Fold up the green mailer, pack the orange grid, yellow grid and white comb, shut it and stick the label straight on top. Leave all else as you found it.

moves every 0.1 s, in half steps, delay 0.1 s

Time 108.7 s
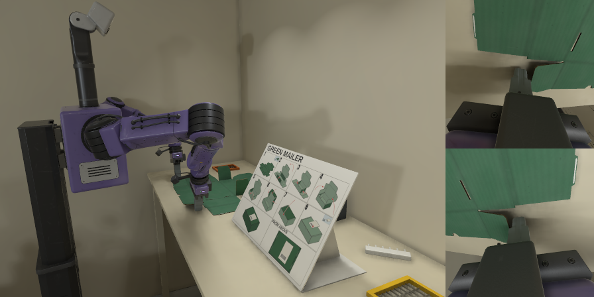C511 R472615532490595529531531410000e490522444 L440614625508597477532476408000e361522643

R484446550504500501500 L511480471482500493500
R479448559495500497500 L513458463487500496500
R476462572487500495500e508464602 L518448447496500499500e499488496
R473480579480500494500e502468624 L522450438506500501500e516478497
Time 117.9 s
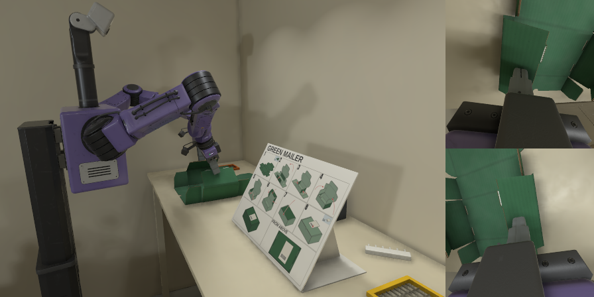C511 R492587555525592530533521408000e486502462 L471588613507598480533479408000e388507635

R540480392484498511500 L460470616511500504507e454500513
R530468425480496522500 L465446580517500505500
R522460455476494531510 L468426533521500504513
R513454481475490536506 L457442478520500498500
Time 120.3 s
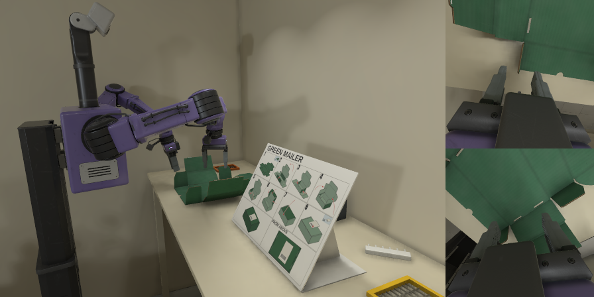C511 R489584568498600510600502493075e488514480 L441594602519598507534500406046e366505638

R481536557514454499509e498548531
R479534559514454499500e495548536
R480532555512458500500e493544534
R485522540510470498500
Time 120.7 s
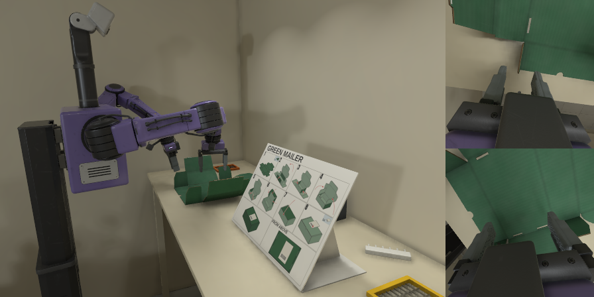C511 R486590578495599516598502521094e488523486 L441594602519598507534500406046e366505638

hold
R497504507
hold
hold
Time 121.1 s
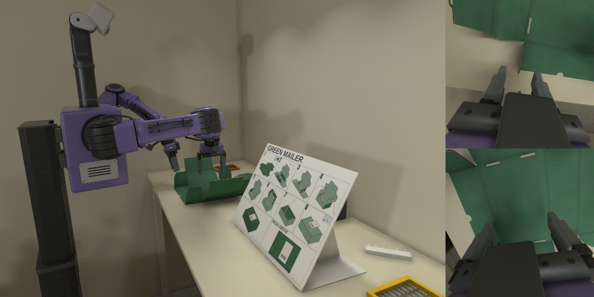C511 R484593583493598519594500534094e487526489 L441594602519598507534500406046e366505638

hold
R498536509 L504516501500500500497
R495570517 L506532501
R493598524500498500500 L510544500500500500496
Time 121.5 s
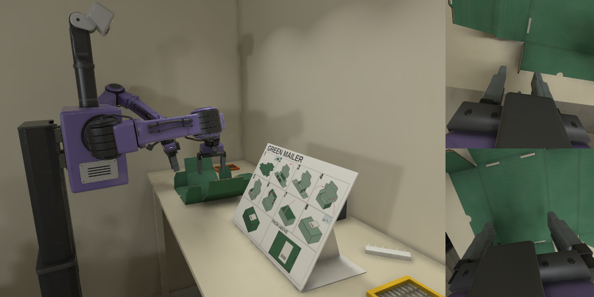C511 R484594583493598520594500534094e487527490 L441595602519598507534500406044e367505638

R491604526e482562534 L511548502
R494592520e484556524 L511548502500498498497
R496574509e489548515 L508544500
R496544503 L506530499
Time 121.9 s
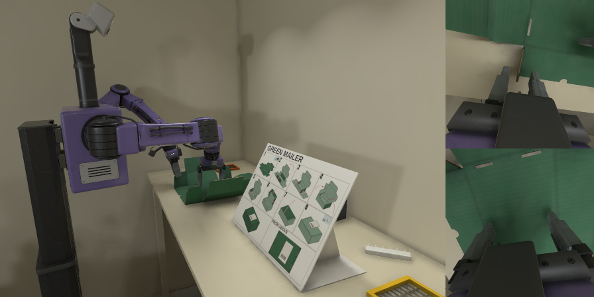C511 R482611587493598519594500535094e484536495 L443603602519598507534500406037e372506639

hold
hold
L502502502500500500495
hold
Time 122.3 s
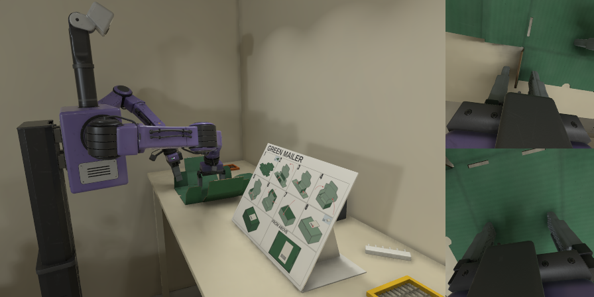C511 R482615588493598520594500534094e483539496 L444606602520598507535500406037e375508639

L500500500500500500495
hold
L500500500500500500495
L502500502
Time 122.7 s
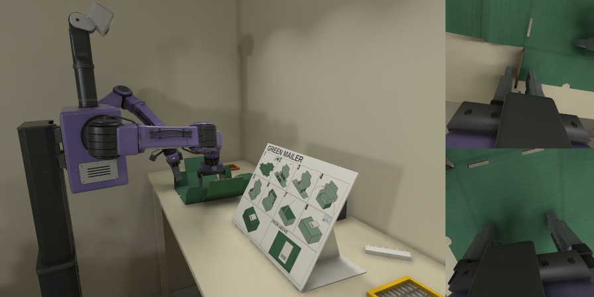C511 R482615588493598520594500534094e483539496 L444606602520598507535500406027e375508639

L502500502500500500495
hold
L500500502500500500495
hold
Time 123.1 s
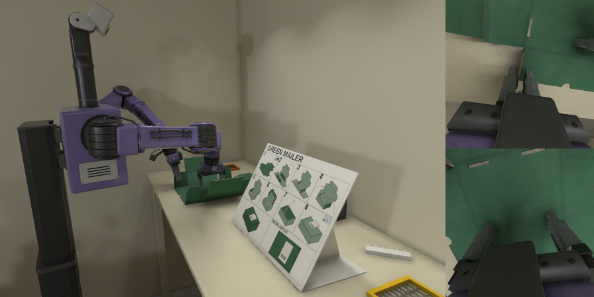C511 R482615588493598520594500534094e483539496 L444606602520598507535500406017e375508639

L500500500500500500497
L502500500
L502500500500500500497
hold
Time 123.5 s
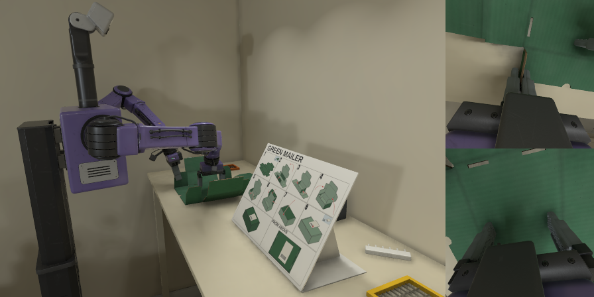C511 R482615588493598520594500534094e483539496 L444606602520598507535500406007e375508639

L505498503500500502500
R500514500 L524488507496500511500
R500516500 L546476513494500520500e544486485
R500518500 L565472520491500526500
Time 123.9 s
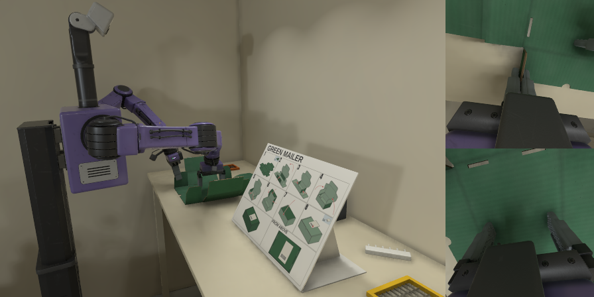C511 R482615588493598520594500534094e483539496 L444606602518598507535500406006e376507638

L576476525489500529500
L585490528489500529500
L586506530489500529500
L583522528489500527500e594540469
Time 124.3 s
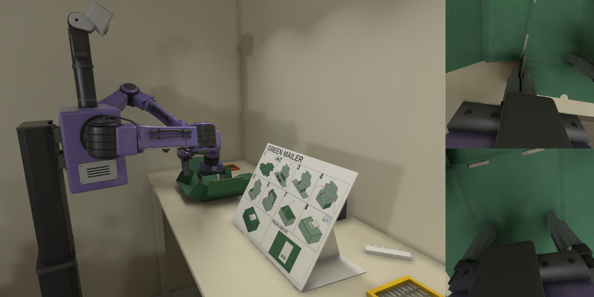C511 R482615588493598520594500534094e483539496 L454602605500600501535501406007e388506634

L576538525489500527500
L561552520490500522500
L546556515493500516500
L526546509
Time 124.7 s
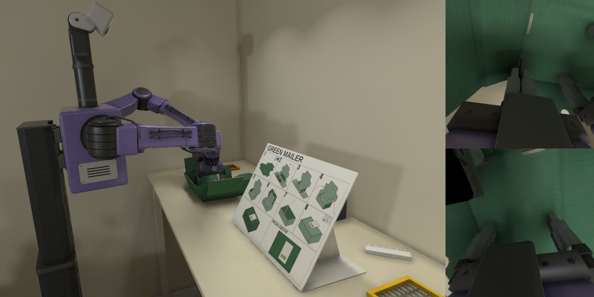C511 R482615588493598520594500534094e483539496 L467606609484599494535500406006e404512628

L509534506498502502512
hold
L503502504
L509462506
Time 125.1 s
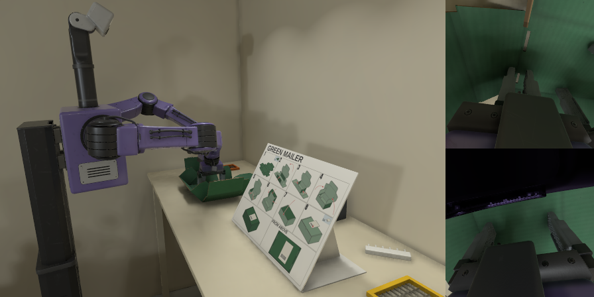C511 R482615588493598520594500534094e483539496 L470611610480598492534500406018e408517626

L520422508502500500509e491468498
L533398514503500495500
L545394520504500491514
L563412528506500480500
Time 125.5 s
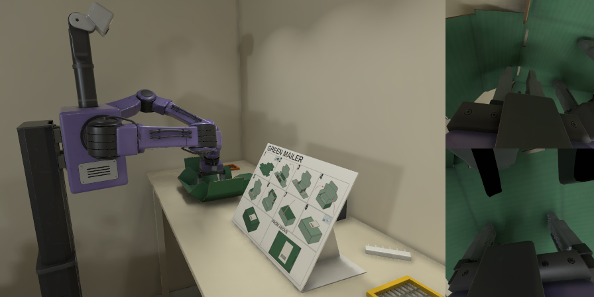C511 R482615588493598520594500534094e483539496 L472601611482598493534500406027e407513626

L582436535511500471505
L598472542511500471500e524510485
L609504544509500476500
L611534545505498483500
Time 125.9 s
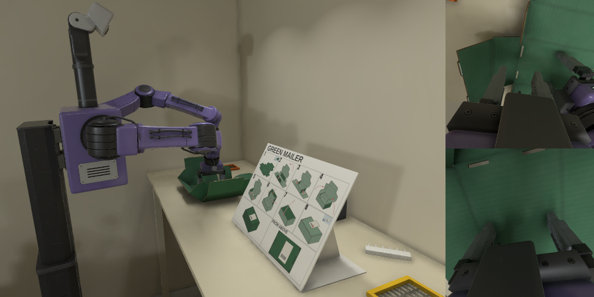C511 R482615588493598520594500534094e483539496 L485589617495600498534500406046e408509624

L604548540504500489500
L573540528503500493500
L540524515
hold
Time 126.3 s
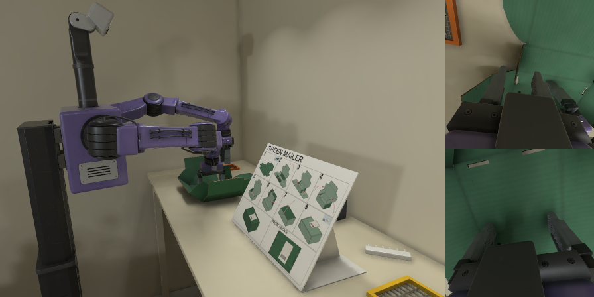C511 R482615588493598520594500534094e483539496 L501594623502600501534500406046e419519616

hold
hold
hold
hold
hold
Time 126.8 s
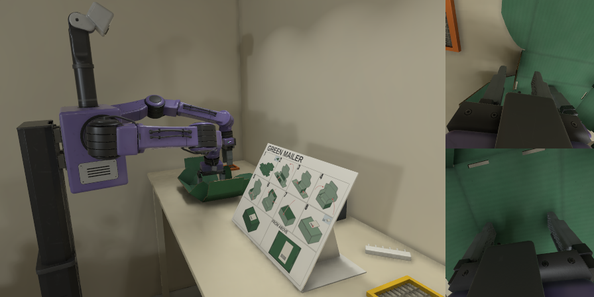C511 R482615588493598520594500534094e483539496 L503595624503600501534500406046e420521615

L505504503
L505506503
hold
hold
hold
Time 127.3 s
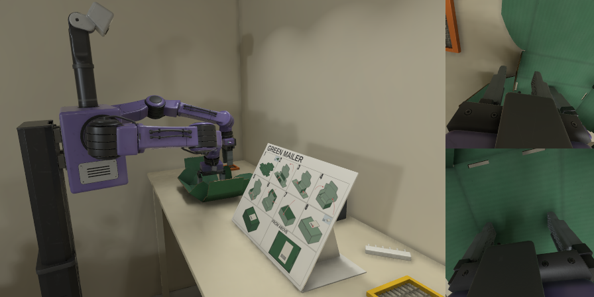C511 R482615588493598520594500534094e483539496 L503596624503600501534500406046e420521615

L504530501500500500495
L504558501
L506582501500500500495
L507582503500500500495
L505560503
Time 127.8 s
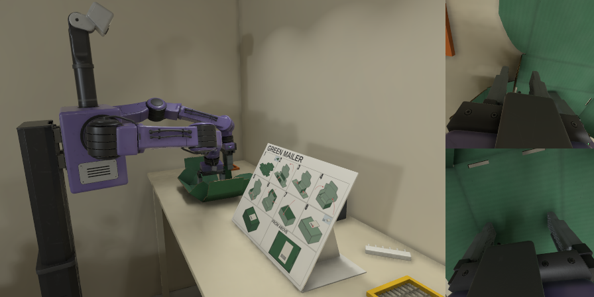C511 R482615588493598520594500534094e483539496 L503603624503600501535500406039e422525614

hold
hold
L502504502500500500495
hold
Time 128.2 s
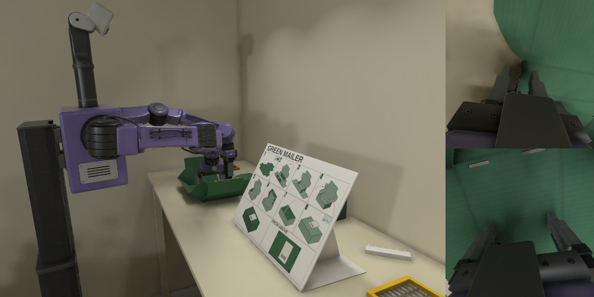C511 R482615588493598520594500534094e483539496 L504610624503600501534500406036e423529612

L502502502500500500495
hold
L502502502500500500495
hold
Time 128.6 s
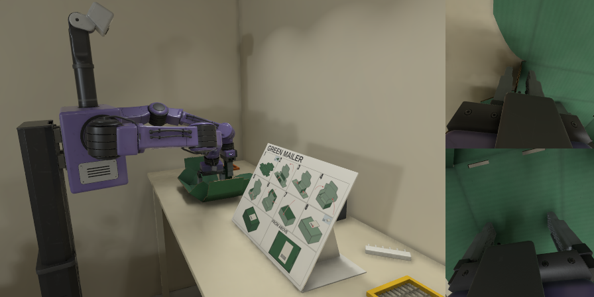C511 R482615588493598520594500534094e483539496 L504610624504600501534500406026e423529612

L502502502500500500495
hold
L502502502500500500495
hold
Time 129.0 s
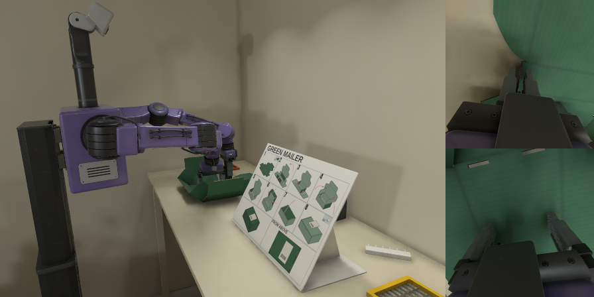C511 R482615588493598520594500534094e483539496 L504610624504600502534500406016e423529612

L502502502500500500497
hold
L500502502500500500497
hold
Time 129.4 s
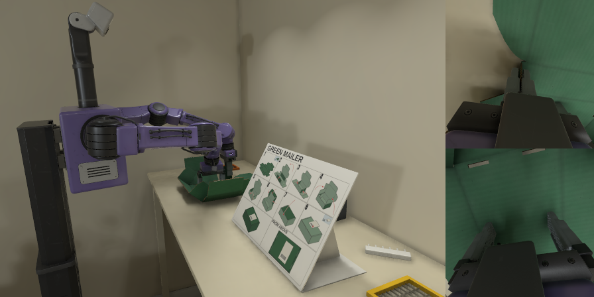C511 R482615588493598520594500534094e483539496 L504610624504600502534500406008e423529612

L498500502
L482486493502500498500e477472529
L462470483503500495500e459446549
L442464475503500493500
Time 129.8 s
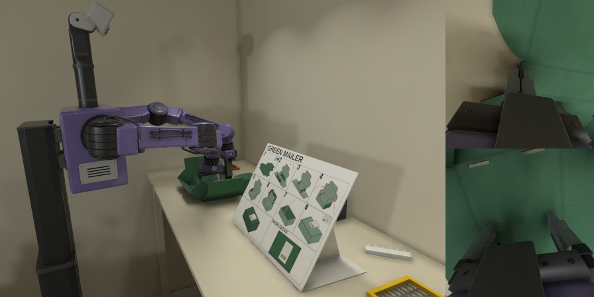C511 R482615588493598520594500535094e483539496 L504610624505600502535500406007e422528614

L427468470501500494500
L422484465501502494500
L419502463501502494500
L422522465501502494500e446470535
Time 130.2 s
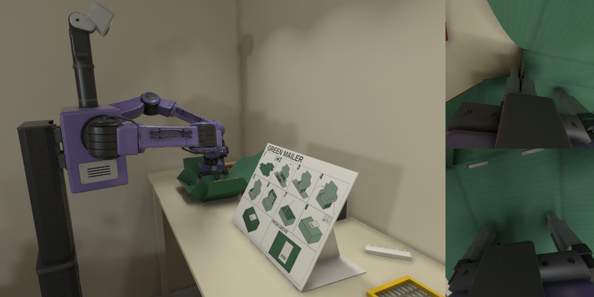C511 R482615588493598519594500535094e483539496 L493605620511599505536501407008e411516623

L426540466501504496500
L439552471500504498500
L455556478500504500500
L473546485
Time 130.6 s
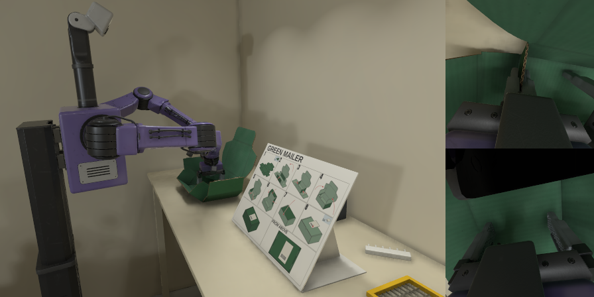C511 R482615588493598519594500535094e483539496 L482608616517598507536500407008e403511628

R504512497500502500495
R506478489498502498500 L497522496497504505500
R510440478493502497495
R514406458487500496500e517434472 Le502510502
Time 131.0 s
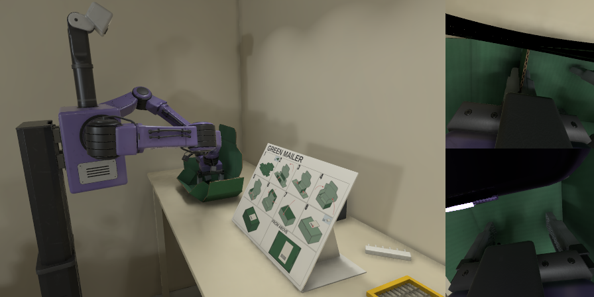C511 R481615587493598519594500535089e483539496 L478612614518598507536500407007e402511629

R512396438480500494495e516426466 L500514498
R509400423476500493500e514424458
R507410411474500491495e511424455
R496434399478500494500e514434438
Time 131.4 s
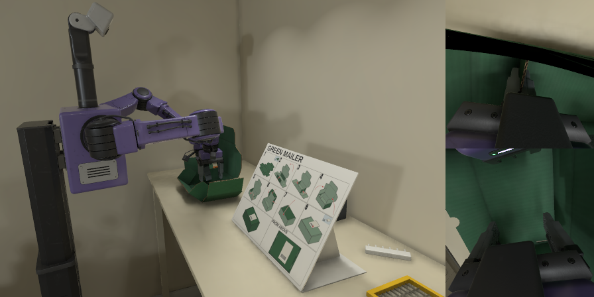C511 R483599578497599511594499534079e486527490 L478612614518598506535500406007e402511629

R482460389485500497495e517452423
R468484382490500500500
R463498387494500501495
R472504420496500501500
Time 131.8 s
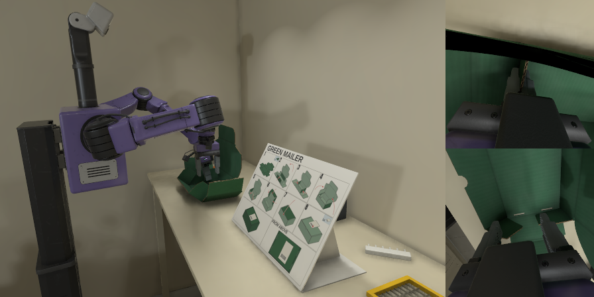C511 R481590561500600502594499534069e489517478 L478612614518598506535500406007e402511629

R485504458498500500495
hold
R502502498498500500495
hold
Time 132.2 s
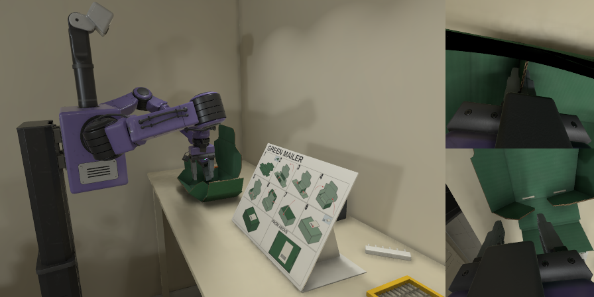C511 R477590550500600501594499534059e490515469 L478612614518598506535500406007e402511629

R502502500498500502495
hold
R502502502500500500495
R502500502500500500500
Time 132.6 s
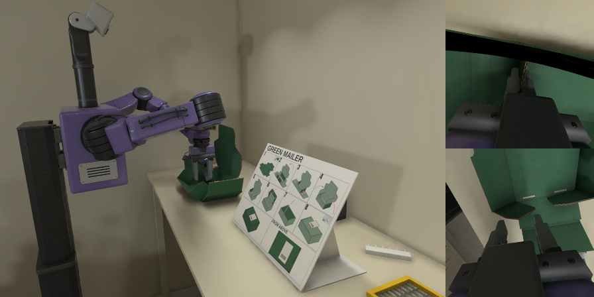C511 R477590550500600500594500534049e490515470 L478612614518598506535500406007e402511629

R502506502
R502518502
R501530504500498500500e503518505
R501536504e504522507
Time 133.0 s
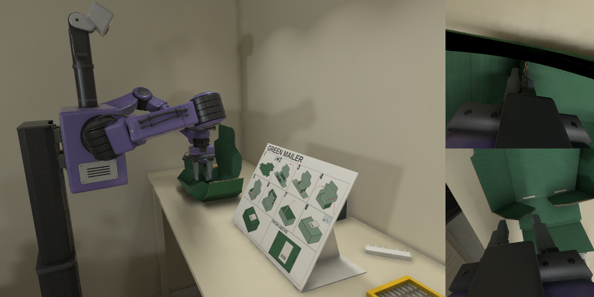C511 R477591550500600500594500534044e490515470 L478612614518598506535500406007e402511629

R510530508500498500497e504522507
R527518511e502514508
R542508516e502514508
R551512518
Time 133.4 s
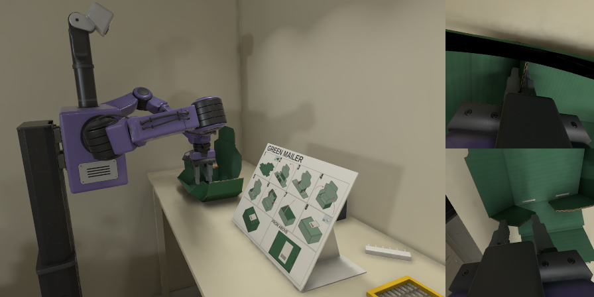C511 R478595551500600500594500535042e491519471 L478612614518598506535500406007e402511629

R553518520
R553524518
R550528516
R544530516
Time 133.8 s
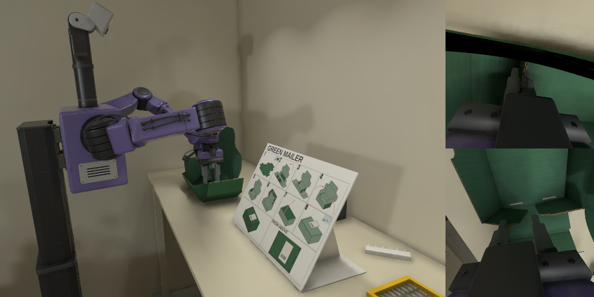C511 R486596554500600500593500535041e491521473 L478612614518598507535500406007e402511629

R535528513 L498510498
R520524508 L493502497
L489498498499500504509
hold
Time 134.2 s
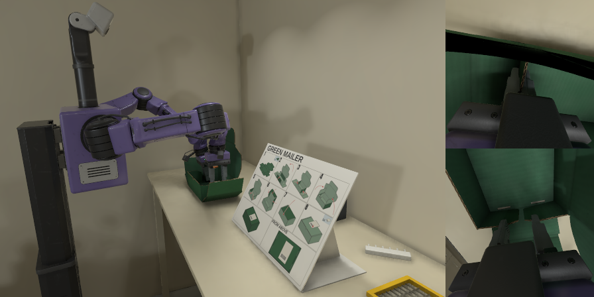C511 R492599557499600500594501535041e491523476 L478612614518598506535500406007e402511629

R500514500
hold
L500476500
L496432501500500500500e470466504
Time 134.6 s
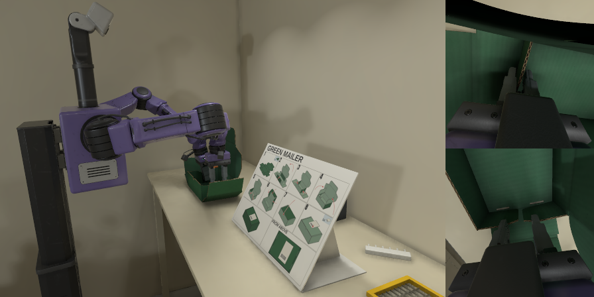C511 R492599557500600500594500535041e491523476 L477611614516598506535500406016e401510629

L489392506e451452508
L480374514496500503500e437452513
L469384537491500508493
L458404567484502513500
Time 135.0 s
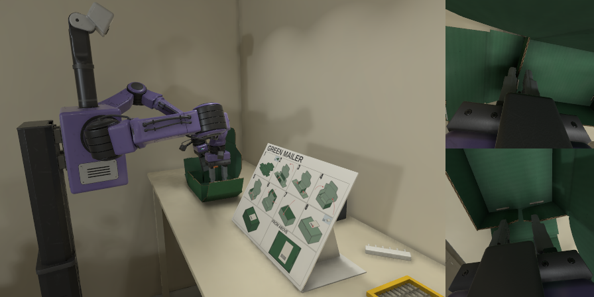C511 R492599557500600501594499535041e491523476 L475597614517598506535500406016e394504630

L451426593477502519492
L446440609475502519500e440520528
L447468613474502513500
L452504616475502505500
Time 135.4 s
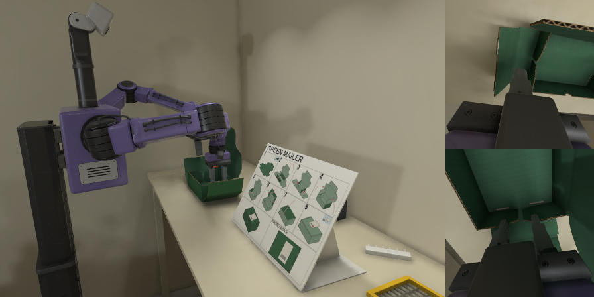C511 R492599557500600501594499535041e491523476 L467582627508600495535493407000e383503635

L462526597480500500500
L478526562487500498500
L491514526
hold
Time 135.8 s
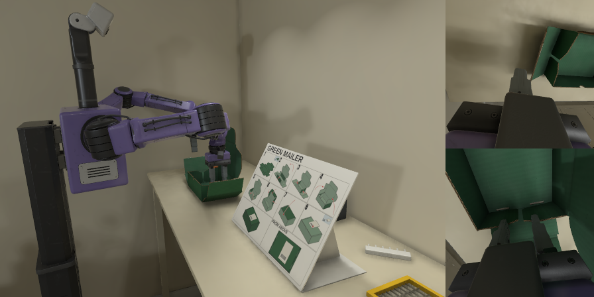C511 R492599557500600500594499535041e491523476 L460583644507598483534481408000e376509639

hold
hold
hold
hold
L504500501
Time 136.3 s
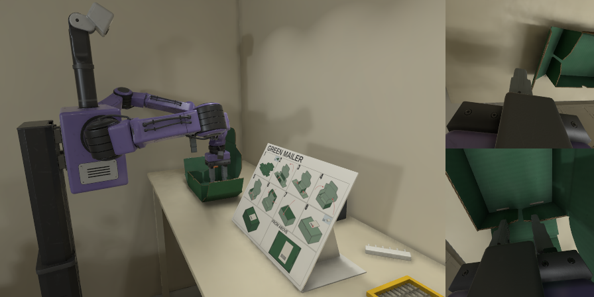C511 R492599557500600501594499535041e491523476 L459584644507598482534481408000e376510639

hold
hold
L502500500
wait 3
L506538491491500498500
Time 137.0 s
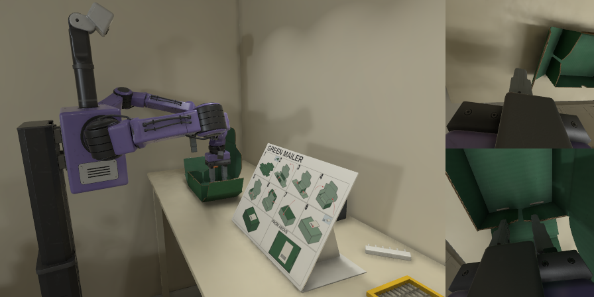C511 R492599557500600501594499535041e491523476 L460583644507598482534481408000e376509639

L511570475483500495500
L519576453476500493500e514542509
L527554433474500491500e514536507
Re502512500 L533524418476500491500e511524504
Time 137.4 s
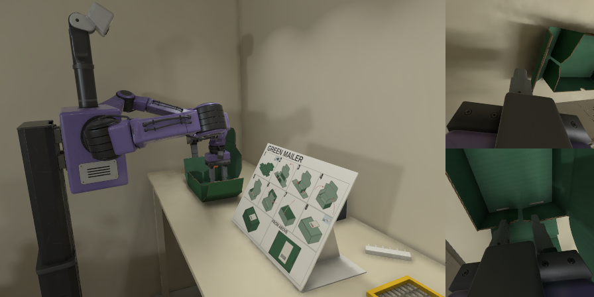C511 R492599557500600501594499535041e491523476 L462593639510596473534471410000e378513640

L535506409476500491525
L535502409478500490500
L537508409478500492540
L535512418485500495531
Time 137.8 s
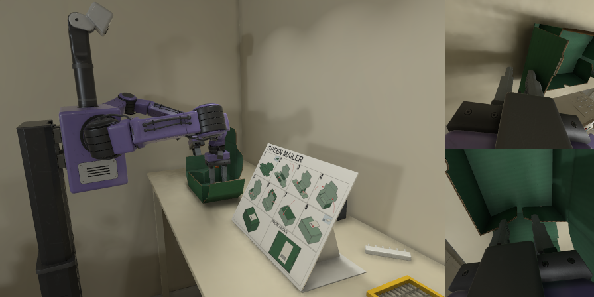C511 R492599557501600501594499535041e491524476 L467594625515591460532458415040e380516640

L530508427
L520508449
L512508469502500502500
L514516469513500504500
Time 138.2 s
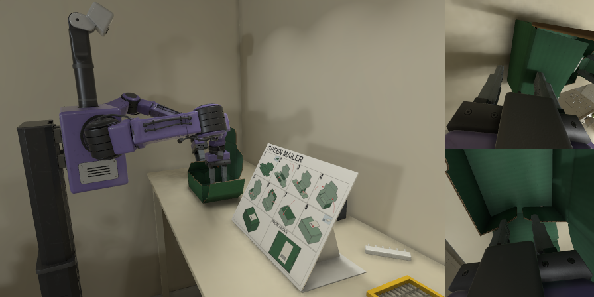C511 R492599557500600501594499535041e491524476 L471596613517588456531453417056e384517639

L518526458524500509500e546476476
L517532462535500513500e561468467
L513534473542500516500
L508536488544502518500
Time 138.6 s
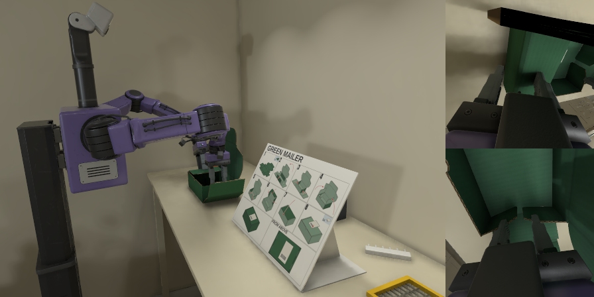C511 R492599557501600501594499535041e491524476 L473599608512594469533466412056e390513636

L504538497546500517500
L501544506542500516497
L498546513535500511500
L498544519526500497491
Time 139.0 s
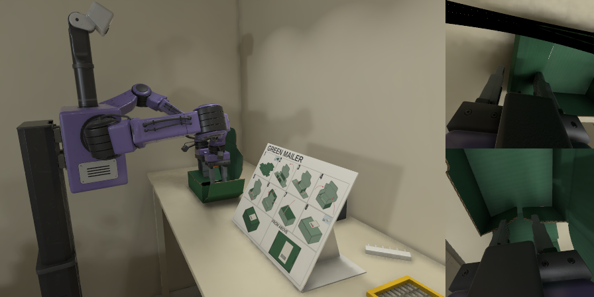C511 R492599557500600501594499535041e491524476 L474606607503600493535493407053e402507628

L494538522519500484500e498494498
L495524515511500484500
hold
hold
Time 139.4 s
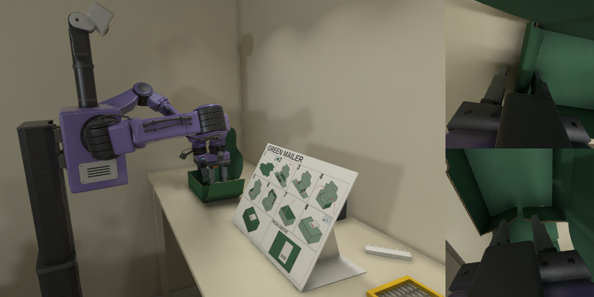C511 R492599557500600501594499535041e491524475 L473611609509600503535500406045e404506625

L501506506500500500483
hold
L502504508502500498497
L507504513508500488500
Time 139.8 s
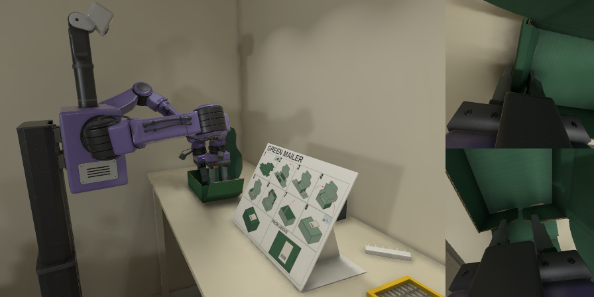C511 R492599557501600501594499535041e491524475 L473611609510599503535499406028e403506626

L511502516513500475495
L516502519518500466500
L516502519519500462500e496464482
L516502519518500460500e497470484
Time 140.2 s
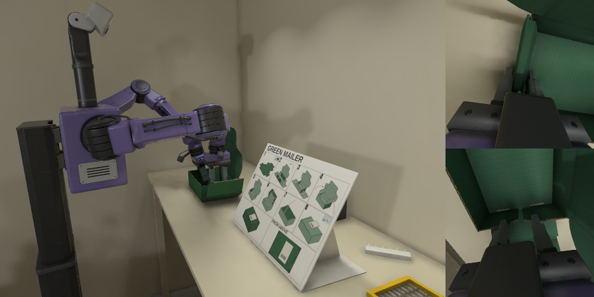C511 R492599557501600501594499535041e491524475 L474610610524597508535499406026e402503625

L516504517518500460495
L511514516516500460500
L507526513517498462500
L504526509513498473500
